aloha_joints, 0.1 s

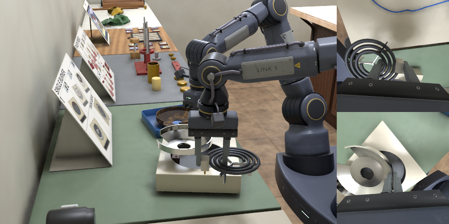R joints -8 18 14 97 -24 75 -97, 428 -149 137, 0 0 -100, -81 -59 0, 2. L joints -29 27 -8 81 -15 80 99, 474 102 164, 0 0 -100, 96 -28 0, 51. Torso joints 433. Base. Camera 750 929 653, -19 -90 -39, -98 21 -2
[-0.506, 0.472, -0.135, 1.416, -0.265, 1.396, 1.730, 0.46, -0.140, 0.312, 0.243, 1.685, -0.413, 1.309, -1.685, 0.02, 0.433, 0.000, 0.000, 0.000]

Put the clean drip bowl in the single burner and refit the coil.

[-0.505, 0.474, -0.135, 1.412, -0.265, 1.400, 1.729, 0.37, -0.120, 0.218, 0.257, 1.826, -0.398, 1.261, -1.735, 0.00, 0.433, 0.000, 0.000, 0.000]
